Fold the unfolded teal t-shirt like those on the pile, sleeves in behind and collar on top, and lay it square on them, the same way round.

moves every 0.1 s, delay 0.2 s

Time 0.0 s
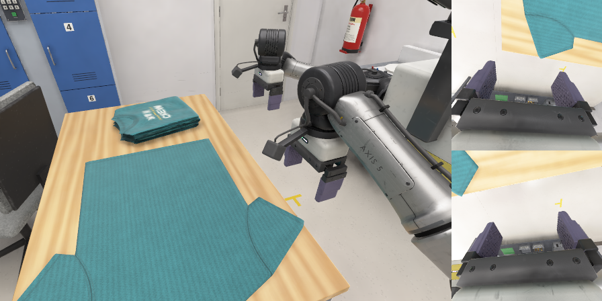C535 R532587449500600500465500594094e550578520 L539580348500600500464500593094e582570288

hold
B500497500
B500489500
B500477500
B500465500
B500454500
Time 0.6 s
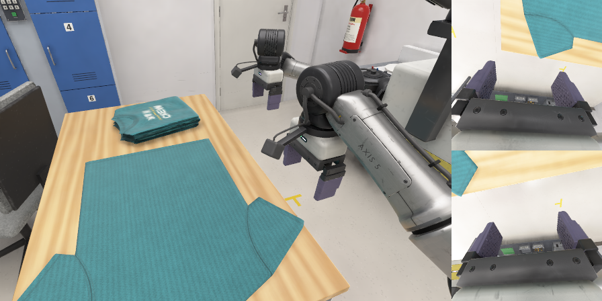C535 R531588452500600500465500594094e549578524 L538580351500600500464500593094e580570292

B500445500
B500438500
B500434500
B500431500
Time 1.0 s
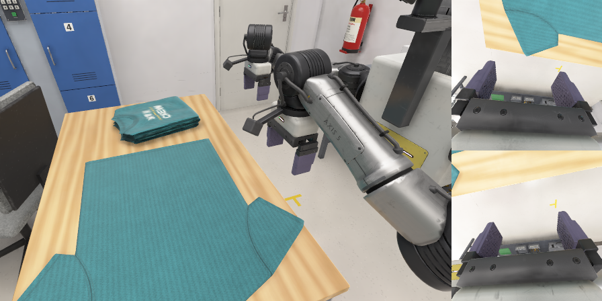C535 R523587473500600500465500594094e541578544 L530580372500600500464500593094e572570312

B500431500
B500432500
B500436499
B500441499
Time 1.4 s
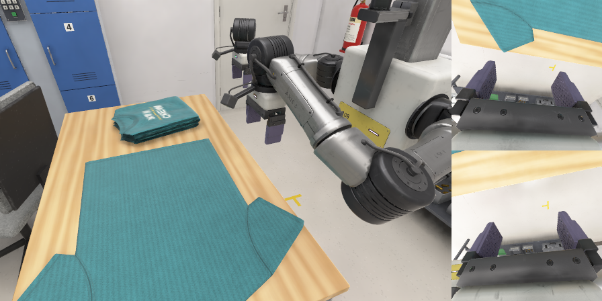C535 R512587500500600500465500594094e531578571 L520580399500600500464500593094e562570339

B500449500
B500458500
B500469500
B500480500
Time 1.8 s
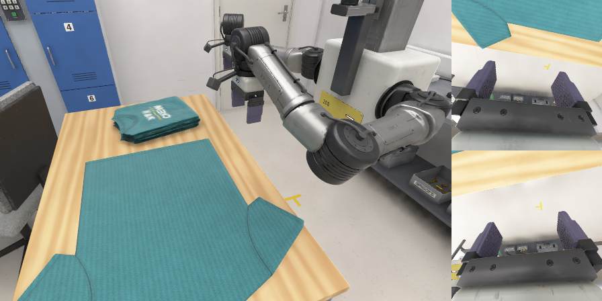C535 R504587522500600500465500594094e523578591 L512580420500600500465500594094e554570359

hold
hold
hold
hold
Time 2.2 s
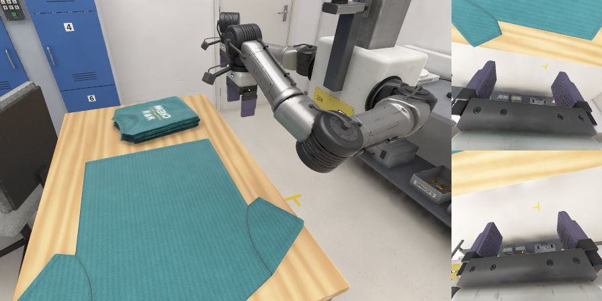C535 R503587526500600500465500594094e521578596 L510580425500600500465500594094e552570364

hold
hold
hold
hold
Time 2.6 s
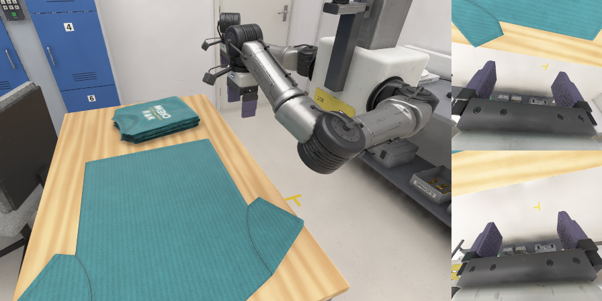C535 R503587526500600500465500594094e521578596 L510580425500600500465500594094e552570364

hold
hold
R497500496500496500500 L504501495500504500500e505495494
R494501490500493500496e492498492 L507503490500507500496e512489486
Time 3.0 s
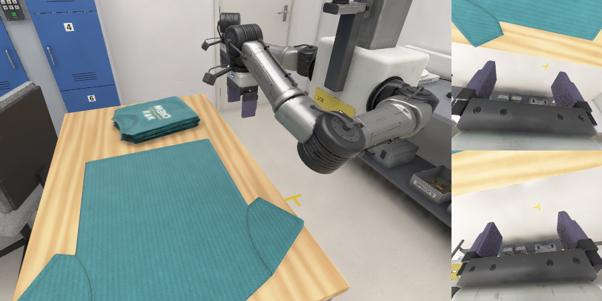C535 R503587526500600500465500594094e521578596 L510580424500600500465500594094e552570364

R492502486500490500500e491495491 L510504486500509500500e516487482
R491502486500489500493e492493491 L510505485500510500493e517491481
R490503486500488500500e492493491 L511507485500512500500e518492481
R490505486500488500500e492492490 L512508485500513500500e519492481
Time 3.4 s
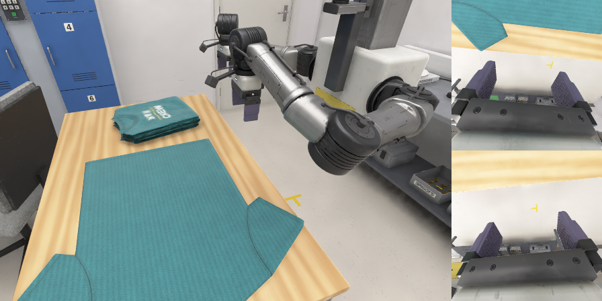C535 R500588521500600500453500588087e518576593 L514582420500600500476500597087e558565358

R490506485500487500500e492493490 L513509483500513500500e520490482
R490507483500486500494e491493489 L513510482500514500494e521492482
R489509483500485500500e491493489 L513512482500515500500e522493482
R488511483500484500497e492494489 L513514483500516500497e521496483
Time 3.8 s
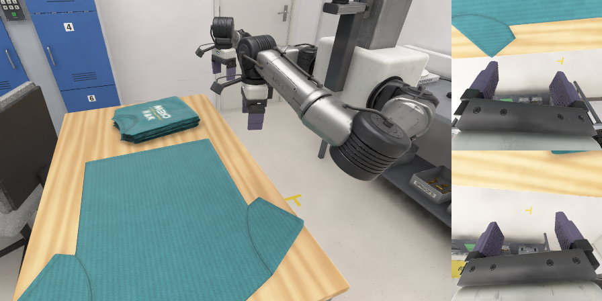C535 R496590515500600500438500578081e514573588 L519586413500600500495500600081e566562350

R488513484500484500500 L513516483500516500500e519504484
R489515483500484500496 L513518482500516499496e518511484
R489516483499483500500 L513519482500517499500
R488518483499482501497 L513520482500518500497
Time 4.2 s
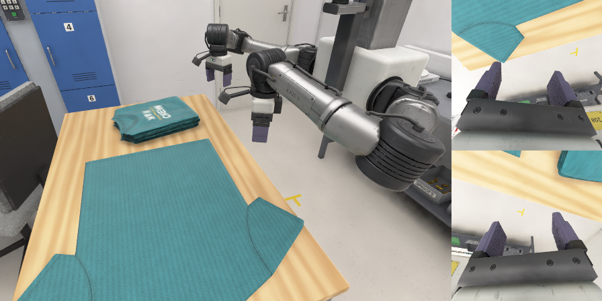C535 R491596508500600500421500562074e510572583 L525592406500600500518500598074e575563343

R489519484500482501500 L513522483500518500500
R490520484500482500496 L513523484500517500496
R490521484500482500500 L512524484500517500500
R489523485500482500496 L511525485500518500496
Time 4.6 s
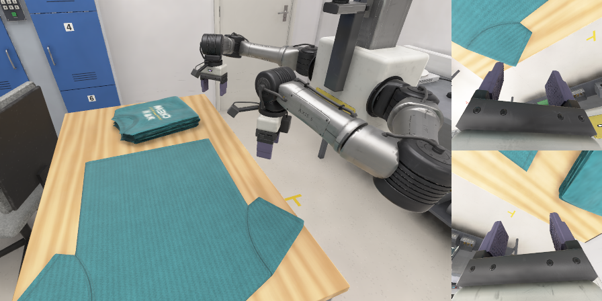C535 R486603501500600500408500539067e506576577 L530601399500600500543500590067e582570337

R490524486500482500500 L511526486500518500500
R490524487500483500497 L510526486500518500497
R491523487500483500500 L509526487500517500500
R492523488500483500497 L509525488500517500497
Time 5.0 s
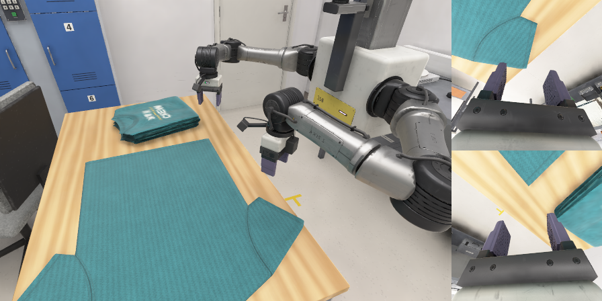C535 R482613495500600500401500514060e503581572 L534612392500600500565500576060e590576333

R492523489499483500500 L509525489500516500500
R492523490499484501497 L508525490500515500497
R493523491500486501500 L507524491500514500500
R494522492500488500500e497506492 L506523492500513500500e510505497
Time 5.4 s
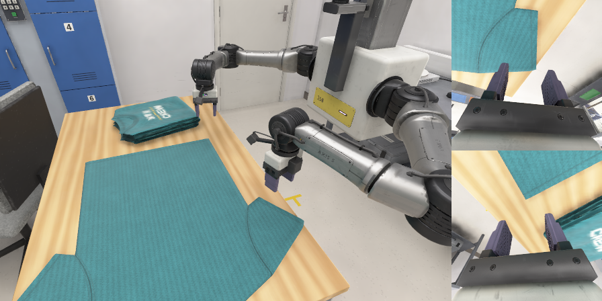C535 R479623490500600500401500490054e502585568 L538623388500600500581500559054e597582331

R495523493500490500500 L505524492499511500500e508506498
R495524493500491500497 L504525493500509500497
R496525494500492500500 L504525495500507500500
R496524495500493500500 L504524495500506500500
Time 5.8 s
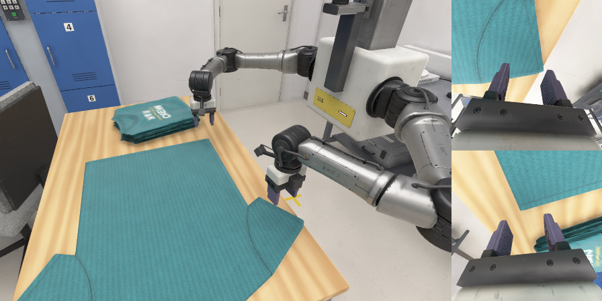C535 R476633487500600500403500474051e501589564 L540633385500600500589500545051e601585329

R497523496500494500500 L503523496500506500500
R497520496500495500500 L503520497500506500500
R498513498 L502512499
R499505499500499501500
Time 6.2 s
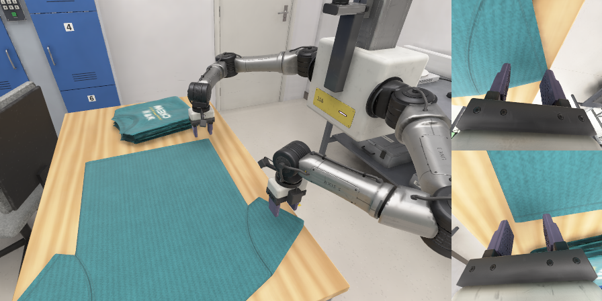C535 R475642485500600500406500466051e500593562 L542642383500600500593500536051e603589329

L500500500
R500499500
L500500500
R500502500 L500502500
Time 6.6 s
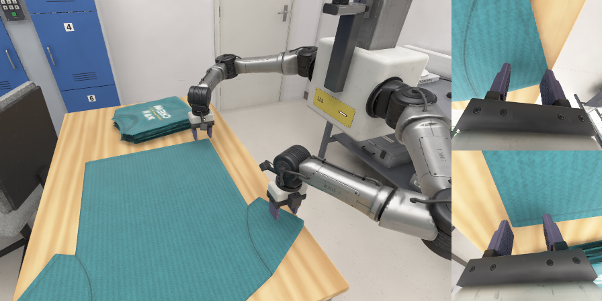C535 R475643485500600500406500465051e500594562 L542643383500600500593500536051e603589329

R500505500 L501505500
R500508500 L501508500
R500509500 L502509501
R500509500 L501509501
R500509500 L501509501
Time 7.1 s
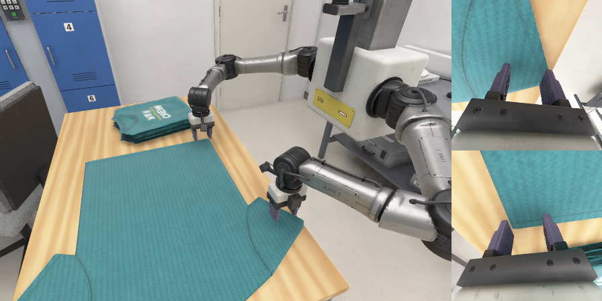C535 R475646485499600500406500465051e500595562 L542646383500600500593500536051e603591329

R500508500 L501508500
R500507500 L501507500
hold
hold
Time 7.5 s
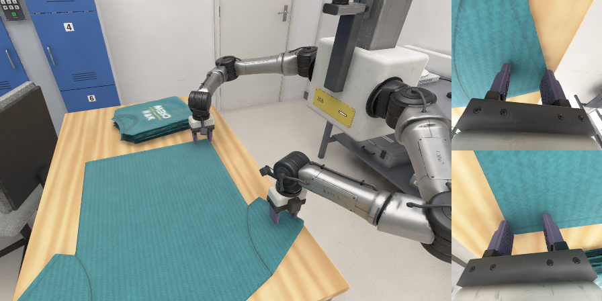C535 R475649485500600500406500465051e501597561 L543649383500600500593500536051e603592330

R500500500
hold
L500500500
R500502500 L500502500
R500504500 L500504500
hold
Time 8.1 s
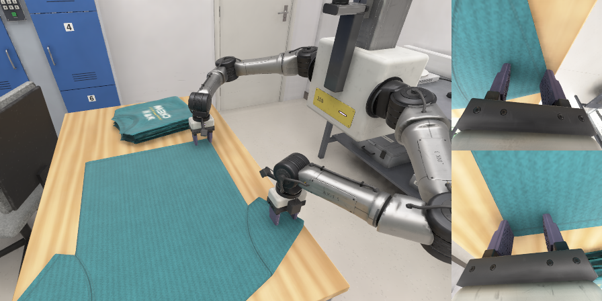C535 R475650485499600500406500465051e501597561 L543650383500600500593500536051e603592330

hold
R500500500500500500497 L500500500500500500497
R500500500500500500509
hold
L500500500500500500509
hold
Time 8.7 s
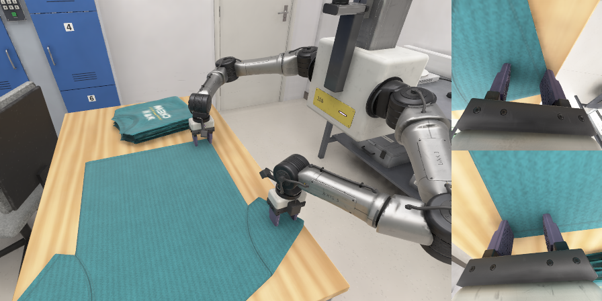C535 R475651485499600500406500465051e501597561 L543651383500600500593500536051e603593330

hold
hold
hold
hold
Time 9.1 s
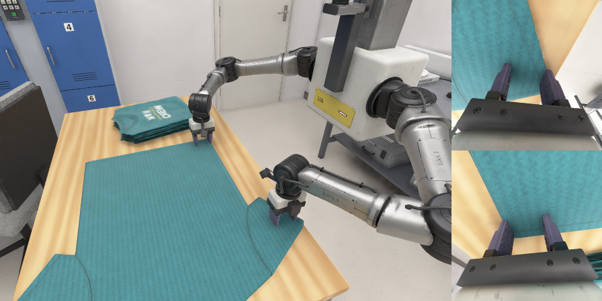C535 R475651485500600500406500465050e501597561 L543651383500600500593500536050e603593330

R500501500 L500501500
R500502500 L500503500
R500502500
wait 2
R500501500500500499494 L500501500500500500494
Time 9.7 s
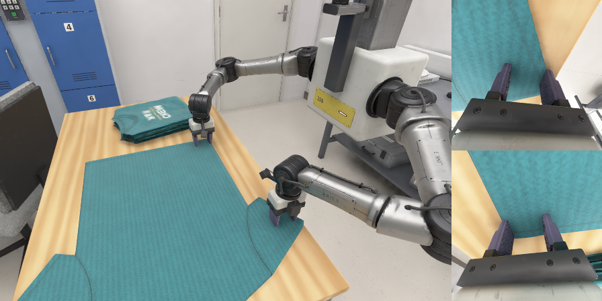C535 R475651485499600500406500465050e501597561 L543651383500600500593500536050e603593330

hold
L500502500
hold
hold
hold
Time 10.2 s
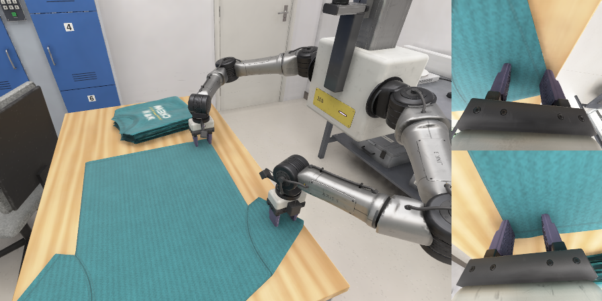C535 R474651485500600500406500465044e501598561 L543651383500600500593500536044e603593330

R501501501500500500495 L501502500500500500495
hold
hold
R501501500
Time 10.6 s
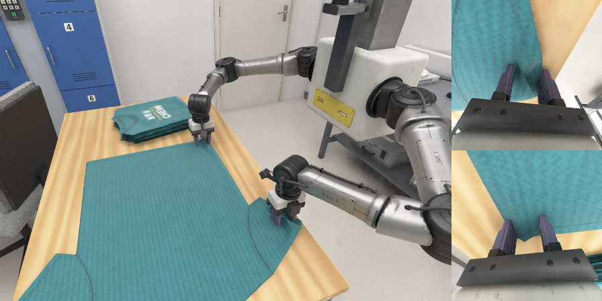C535 R474651485500600500406500465039e501598561 L542651383500600500593500536039e603593330

R501501500500500500495 L501502500500500500495
hold
hold
hold
